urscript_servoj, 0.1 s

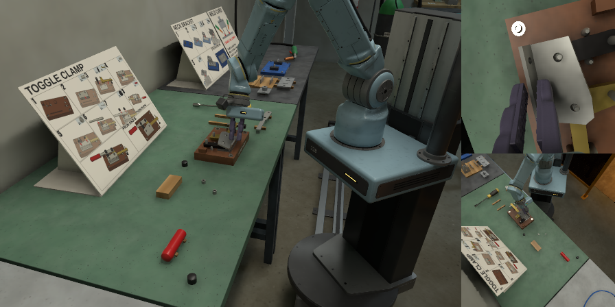R joints -9 35 -39 132 65 54 21, 454 -80 906, 27 33 -91, 77 -64 0, 11. Torso joints 523. Base. Camera 823 767 1363, -34 -80 -49, -92 39 1
servoj([-0.1528, 0.6023, -0.6889, 2.3083, 1.1305, 0.9412, 0.3606])
rq_move(216)
set_torso([0.523])
set_base([0.000, 0.000, 0.0000])

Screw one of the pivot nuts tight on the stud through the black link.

servoj([-0.1527, 0.6012, -0.6898, 2.3048, 1.1250, 0.9435, 0.3659])
rq_move(190)
set_base([0.000, 0.000, -0.0004])
